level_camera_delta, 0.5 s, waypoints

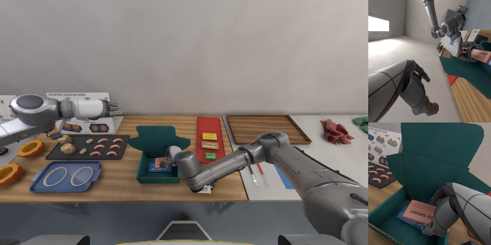R -91 613 307, -40 91 -4, -8 1 100, 33, tips 13 17 134, 17 82 135, 7 48 68, -11 47 60. L -293 365 401, 26 72 64, -95 31 4, 41, tips 12 -12 134, 16 -90 136, 6 -47 80, -11 -44 72. Base. Head 0 46. Camera 1625, 0 72 70, 100 0 0

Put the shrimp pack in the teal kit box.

R453504507501514500484t502528494i502473493m500500500r500499500 L500500500500500500501t499500500i500501500m500500501r500500500 B500500500 E500500
